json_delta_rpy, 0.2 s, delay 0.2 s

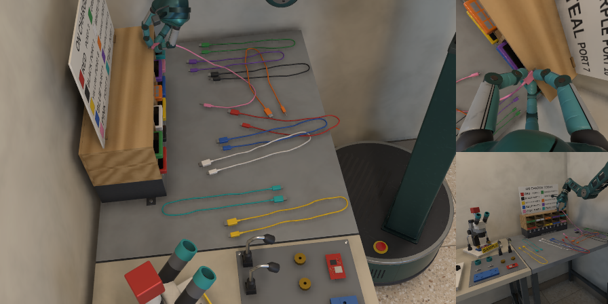R 612 324 217, 42 30 -85, 85 -46 26, 13, tips 0 -18 152, 9 5 153, -14 8 153. Base. Camera -121 1105 1058, 35 -51 -78, -86 -50 -6

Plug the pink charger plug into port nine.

{"arm": {"grip": 0.00, "thumb": {"thumb_x": 0.0, "thumb_y": 2.5, "thumb_z": 1.0}, "middle": {"middle_x": -1.1, "middle_y": 0.8, "middle_z": 2.5}}}
